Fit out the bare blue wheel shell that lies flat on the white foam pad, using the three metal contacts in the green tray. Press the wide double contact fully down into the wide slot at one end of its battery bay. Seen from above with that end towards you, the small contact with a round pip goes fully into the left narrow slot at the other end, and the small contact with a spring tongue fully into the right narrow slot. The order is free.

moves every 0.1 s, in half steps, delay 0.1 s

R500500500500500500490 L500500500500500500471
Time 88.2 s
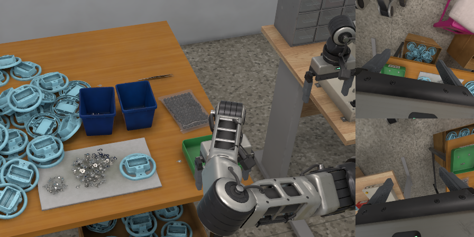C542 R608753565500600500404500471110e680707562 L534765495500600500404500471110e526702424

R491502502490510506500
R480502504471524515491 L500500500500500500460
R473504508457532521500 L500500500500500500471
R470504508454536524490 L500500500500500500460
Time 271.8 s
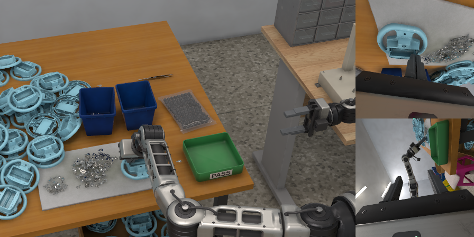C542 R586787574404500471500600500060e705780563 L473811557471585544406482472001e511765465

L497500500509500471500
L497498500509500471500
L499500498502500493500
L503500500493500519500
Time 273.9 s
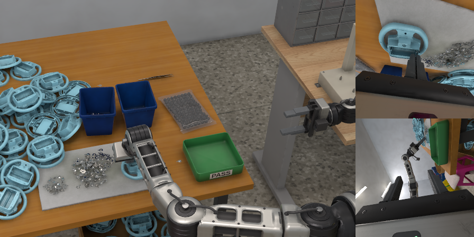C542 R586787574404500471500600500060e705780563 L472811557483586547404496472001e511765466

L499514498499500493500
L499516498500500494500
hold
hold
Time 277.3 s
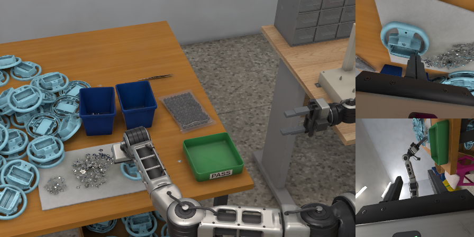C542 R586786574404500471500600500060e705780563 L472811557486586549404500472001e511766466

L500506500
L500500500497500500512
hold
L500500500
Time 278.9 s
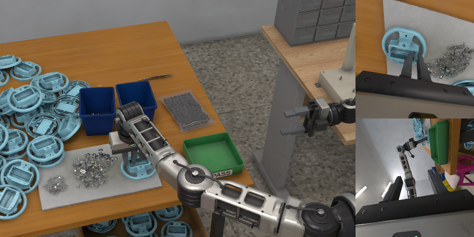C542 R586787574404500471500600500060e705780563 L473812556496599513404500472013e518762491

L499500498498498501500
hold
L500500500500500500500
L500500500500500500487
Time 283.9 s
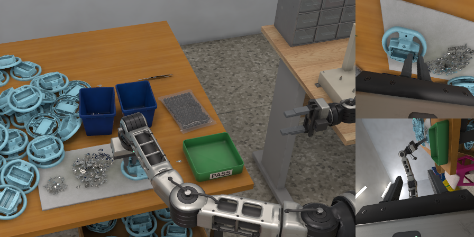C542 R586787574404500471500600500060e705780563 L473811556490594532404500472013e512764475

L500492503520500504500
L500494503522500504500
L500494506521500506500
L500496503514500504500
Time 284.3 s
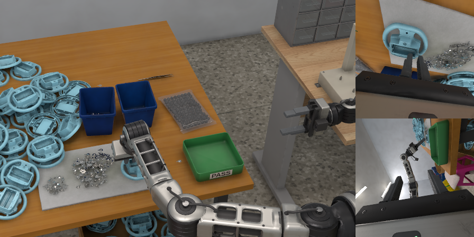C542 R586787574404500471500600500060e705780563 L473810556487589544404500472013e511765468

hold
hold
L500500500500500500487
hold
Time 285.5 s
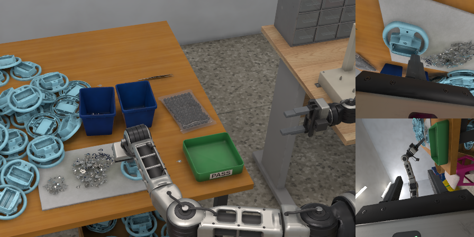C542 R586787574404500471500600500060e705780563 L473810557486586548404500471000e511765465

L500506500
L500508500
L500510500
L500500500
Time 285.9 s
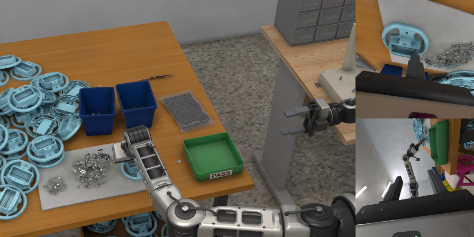C542 R586786574404500471500600500060e705780563 L473810557486586549404500471000e511766465

L500500500
hold
hold
hold
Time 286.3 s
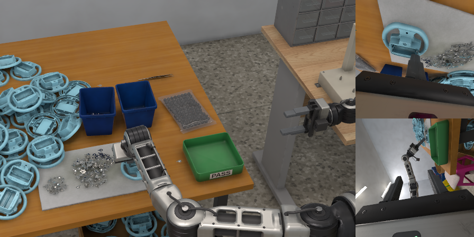C542 R586787574404500471500600500060e705780563 L473810556486586548404500471000e511765465

hold
hold
hold
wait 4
L498500501
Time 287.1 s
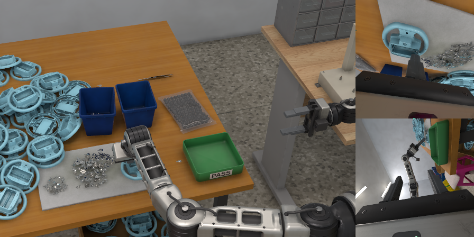C542 R586787574404500471500600500060e705780563 L473810556486586548404500471000e511765465

L498498501
L498496504
L498498507
hold
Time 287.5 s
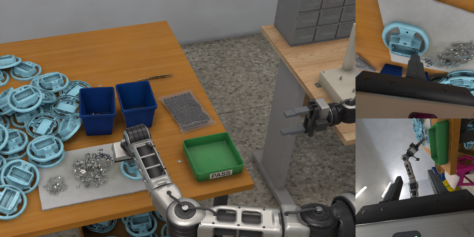C542 R586787574404500471500600500060e705780563 L472810557486587548404500472000e511765466

L498504501
L500504500
L500506500
L500506500
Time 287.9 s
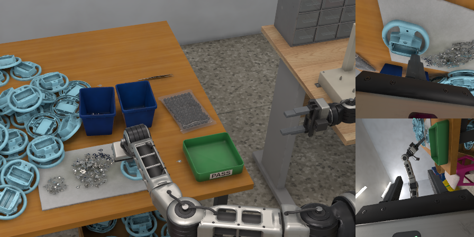C542 R586786574404500471500600500060e705780563 L472810558486586548404500471000e511766466

L500508500
L500510500
hold
L500512500
L499514498
L500516497
hold
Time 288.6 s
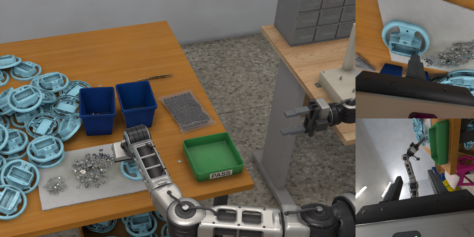C542 R586786574404500471500600500060e705780563 L472810557486586549404500472000e511766465

L500518497
L500520497
L500522497
L500524497
L500526497
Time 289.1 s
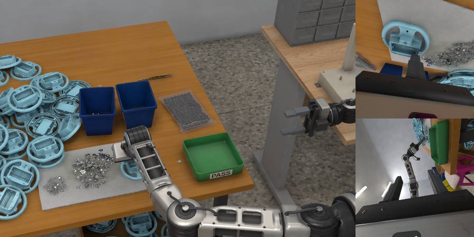C542 R586786574404500471500600500060e705780563 L472810557485585550404500471000e511766465

hold
hold
hold
hold
hold
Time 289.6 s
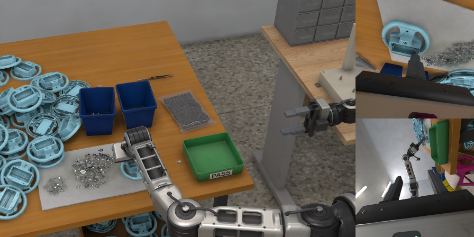C542 R586786574404500471500600500060e705780563 L472810557485585550404500471000e511766465

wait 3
L500518497
L499510498
L499502498
L499494498494500500513
L499494498486500496500
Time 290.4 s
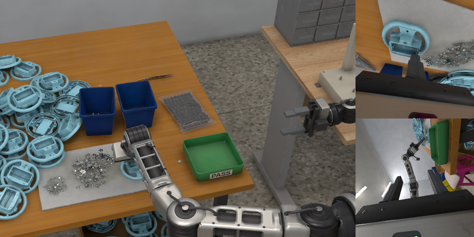C542 R586787574404500471500600500060e705780563 L472810557486586549404500472000e511766466

L499498498479500494500
L500504497475500493500
L502506496472500492500
L502508496472500492500
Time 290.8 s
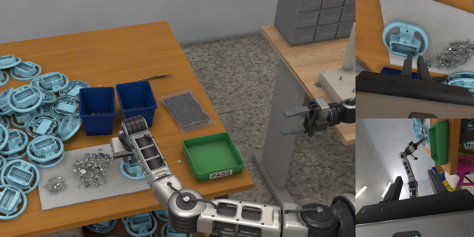C542 R586786574404500471500600500060e705780563 L472810557489592537404500472013e512765473

L502508496472500492500
L500510494472500492500
L502508496475500493500
L502504499486500496500
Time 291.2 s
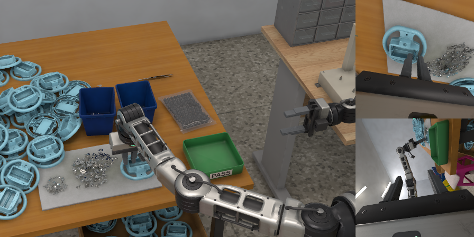C542 R586786574404500471500600500060e705780563 L472812556495599517404500472013e517763488

L502502499494500500500
hold
hold
L500500500500500500487
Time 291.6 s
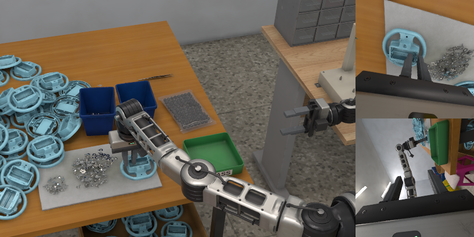C542 R586787574404500471500600500060e705780563 L473812555497599510404500472013e519762494

hold
hold
hold
hold
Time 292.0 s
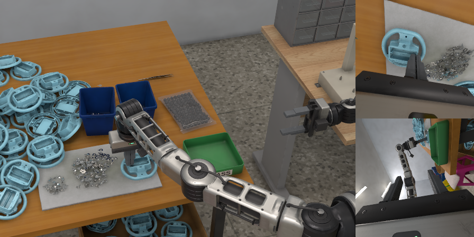C542 R586787574404500471500600500060e705780563 L473812555497599510404500472001e519762494

hold
L500506500504500502500
L500510500508500503500
L499510498511500504500
L499508498511500504500
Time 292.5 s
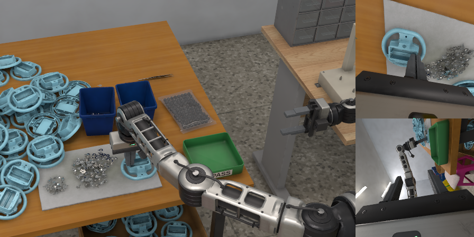C542 R586786574404500471500600500060e705780563 L473812555495599514404499472001e518763491

L500508500505500514500
L500508500500500524500
L503508500500500524500
L500508500502500514500
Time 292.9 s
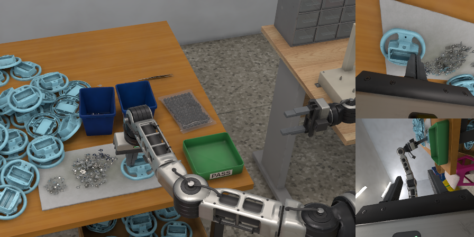C542 R586787574404500471500600500060e705780563 L473812555483597517405488472001e515764483

L500508500507502496500
L497508500513502478500
L496508498515500471500
L496508498513500475500e500498500
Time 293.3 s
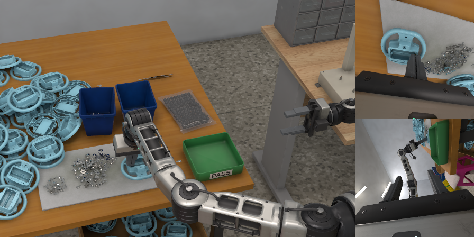C542 R586786574404500471500600500060e705780563 L473812555489597524404496472001e514765479

L499508498506500498500
L500508500497500521500
L503508500495500531500
L503508500500500527500
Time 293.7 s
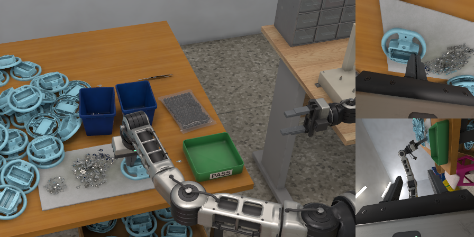C542 R586786574404500471500600500060e705780563 L473812555486595526404493472001e513764477

L500508500505500503500
L499508498510502481500
L496508498513502473500
L496508498513500475500
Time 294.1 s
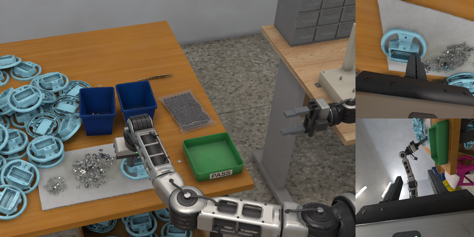C542 R586787574404500471500600500060e705780563 L473812555487594532404496472001e512764474

L496508498509500492500
L500508500504500507500
L500508500501500510500
hold
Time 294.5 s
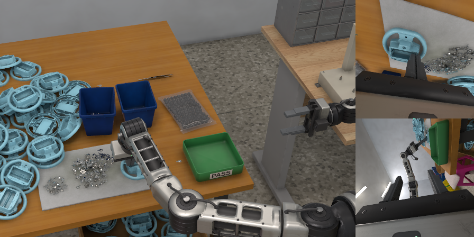C542 R586786574404500471500600500060e705780563 L473812555490592537404501472001e512765472

hold
hold
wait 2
L499504498500498500500
L499502498
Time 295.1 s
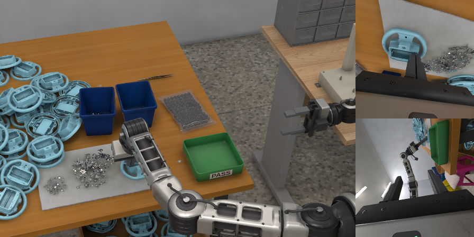C542 R586786574404500471500600500060e705780563 L473812555489592537404500472001e512765471

L499500498500498500500
L498500501493498498500
L498500501483498496500
L500500503475500493500
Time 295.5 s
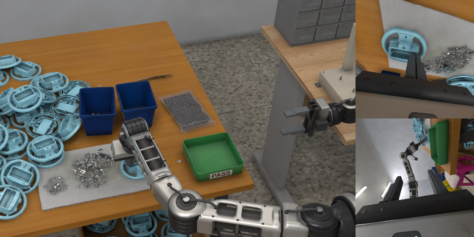C542 R586787574404500471500600500060e705780563 L473812555489594533405500470001e513765475

L498500501471500491500
L500502503475500493500
L501502502486500496500
hold
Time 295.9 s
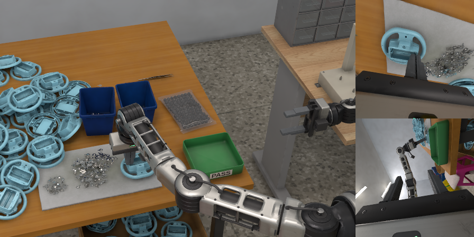C542 R586787574404500471500600500060e705780563 L473811556495599516405500470001e517762489

L499502498
hold
L500502500
hold
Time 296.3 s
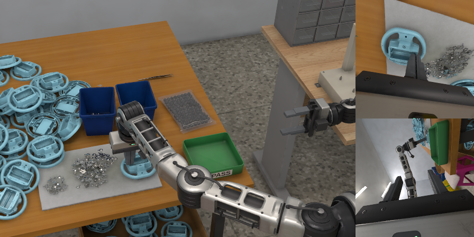C542 R586787574404500471500600500060e705780563 L473811556495599515405500470001e517763489

hold
hold
hold
hold
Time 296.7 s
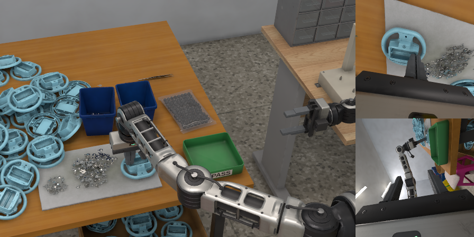C542 R586787574404500471500600500060e705780563 L473812556495599515405500470001e517763489

hold
hold
hold
hold
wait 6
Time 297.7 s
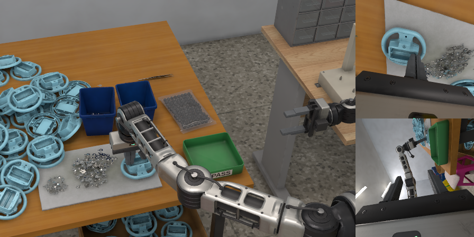C542 R586787574404500471500600500060e705780563 L473812556495599515405500470001e517763489

L500500500496500511500
L503500500493500525500
L503500500492500528500
L501500502495500518500
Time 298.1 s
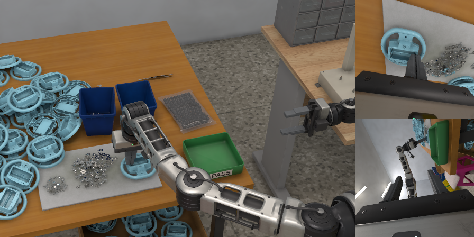C542 R586787574404500471500600500060e705780563 L473811556486598512405490470001e516763486

L498500501500500497500
L499500498506500476500
L497500497509500465500
L497500500511500470500
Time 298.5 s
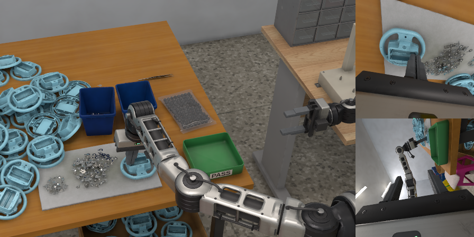C542 R586787574404500471500600500060e705780563 L473811556486598512405491470001e516763487

L501500502502500496500
L504500502493500522500e489496475
L503500500489500533500
L503500500492500528500
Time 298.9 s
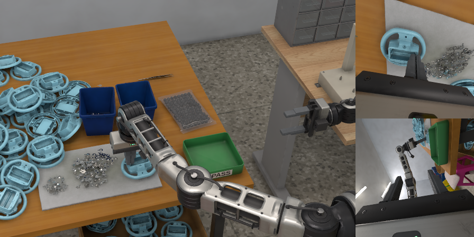C542 R586787574404500471500600500060e705780563 L473811556488598513405492470001e516762486

L500500500500500506500
L497500500506500479500
L496500498509500465500
L497500500509500468500
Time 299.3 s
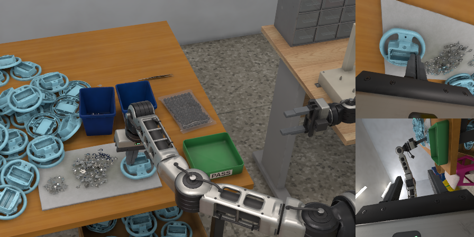C542 R586787574404500471500600500060e705780563 L473811556487598512405491470001e516762487

L500500500504500489500
L501500502498500507500
L502500499498500510500
L500500500
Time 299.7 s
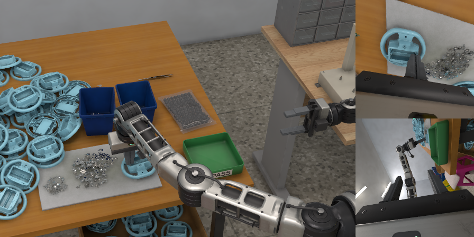C542 R586787574404500471500600500060e705780563 L473811556497599515405502470001e517762490

hold
hold
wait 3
L500498500
hold
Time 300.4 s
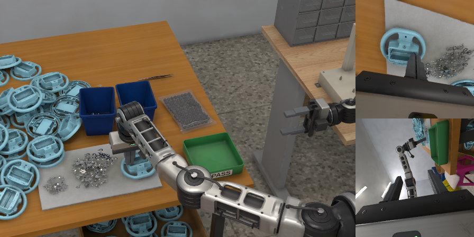C542 R586787574404500471500600500060e705780563 L473811556495599515405500470001e517762489

hold
hold
L501502502496500511500
L501504502494500521500
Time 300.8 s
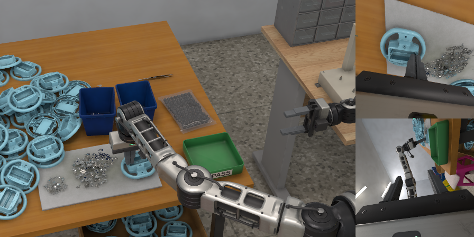C542 R586787574404500471500600500060e705780563 L473811556492599514405497470001e517762488

L503506500493500519500
L502508499496500514500
L500506500508500512500
L499502498519500507500e482500449
